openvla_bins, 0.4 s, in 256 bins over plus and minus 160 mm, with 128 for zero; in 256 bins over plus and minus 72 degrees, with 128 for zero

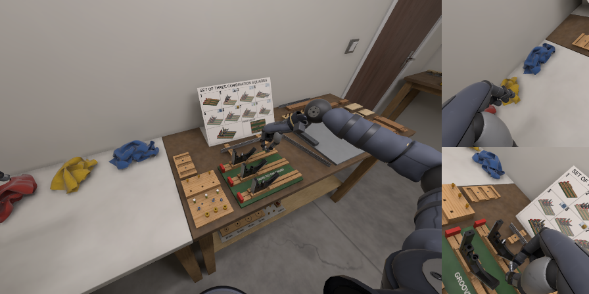R 183 5 643, -11 79 61, -80 -43 42, 0, tips 15 38 125, 16 55 126, 6 45 63, -10 43 56, -22 42 50. L -437 99 282, 0 74 68, 24 66 -71, 96, tips 15 12 123, 21 -106 124, 4 -106 125, -13 -107 122, -28 -104 102. Base. Camera 570, 0 -74 -68

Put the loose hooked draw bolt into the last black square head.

119 129 118 113 132 151 0 128 128 128 128 128 128 128 128 128 128 128 128 128 128 128 128 128 128 128 128 128 255 128 128 128 128 128 128 128 128 128 128 128 128 128 128 128 128 128 128
